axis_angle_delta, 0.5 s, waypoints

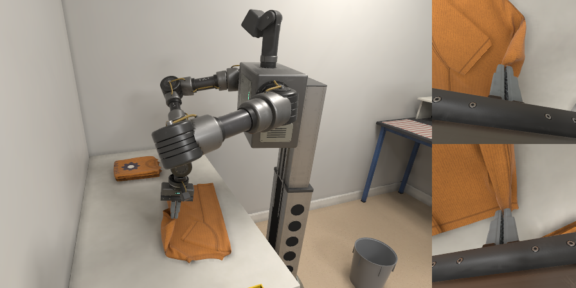R 436 -91 48, 25 2 -97, 96 8 26, 2. L 414 257 111, 13 1 -99, 99 9 13, 2. Base. Camera 346 1066 730, -9 -92 -39, -100 8 2

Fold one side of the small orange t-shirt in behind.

right position: -1.9 -0.2 -0.3; rotation: 0.03 -1.00 -0.05 4.9; gripper: 0.4
left position: -6.8 -0.2 -1.0; rotation: 0.15 -0.99 0.02 2.4; gripper: 0.5
base: 0.0 0.0 0.0
